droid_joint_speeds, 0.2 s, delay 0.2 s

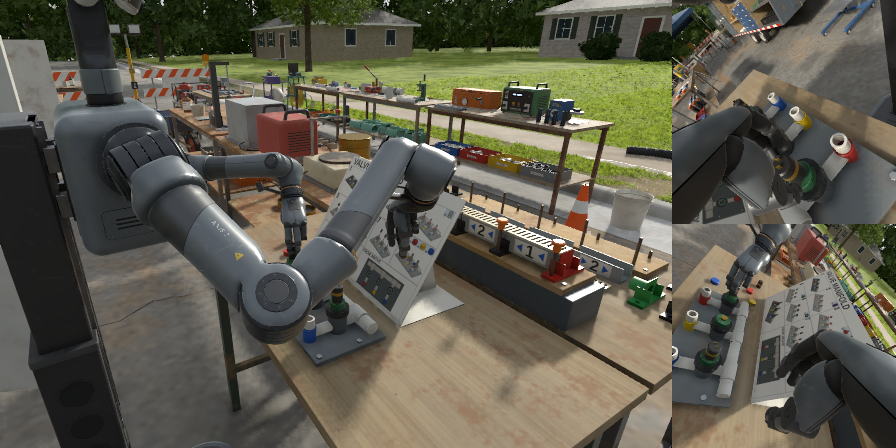R joints 17 55 1 111 87 -88 -35, 524 -299 277, -1 0 -100, 42 91 0, 37, tips 16 20 123, 26 74 124, 6 74 125, -13 40 66. L joints 31 48 -42 113 87 -76 -55, 452 83 140, 0 0 -100, 30 95 0, 39, tips 17 -20 123, 26 -75 124, 6 -75 124, -13 -41 64. Torso joints 769. Base. Camera -14 -903 665, 49 78 -39, 85 -53 0

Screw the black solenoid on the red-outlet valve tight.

[-0.01, 0.00, -0.01, 0.00, -0.01, 0.01, -0.01, 0.61, 0.000, 0.000, 0.000, 0.000, 0.000, 0.000, 0.000, 0.000, 0.000, 0.000, 0.000, 0.000, -0.70, -0.26, -0.02, 0.47, -2.09, 0.15, 2.37, 0.60, 0.000, 0.000, 0.000, 0.000, 0.000, 0.000, 0.000, 0.000, 0.000, 0.001, -0.001, 0.005, 0.007, 0.000, 0.000, 0.00]
